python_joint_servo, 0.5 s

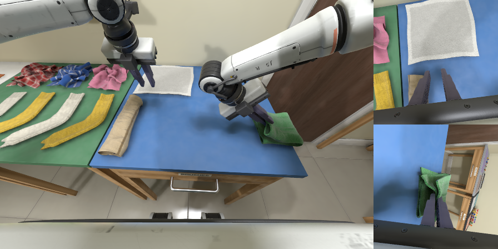R joints 116 13 -129 100 -80 108 76, 421 -270 851, -4 -80 -59, -3 -59 81, 5. L joints 107 35 -94 96 85 -82 59, 566 149 902, 38 -2 -93, -4 -100 0, 29. Torso joints 217. Base. Head 0 52. Camera 145 0 1180, 62 0 -78, 0 -100 0
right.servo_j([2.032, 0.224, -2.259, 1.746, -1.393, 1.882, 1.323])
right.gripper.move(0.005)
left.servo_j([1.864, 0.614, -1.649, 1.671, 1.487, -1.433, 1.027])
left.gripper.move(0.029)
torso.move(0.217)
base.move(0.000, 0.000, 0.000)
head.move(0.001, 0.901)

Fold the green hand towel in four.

right.servo_j([1.985, 0.176, -2.281, 1.713, -1.404, 1.888, 1.350])
right.gripper.move(0.004)
head.move(0.004, 0.901)
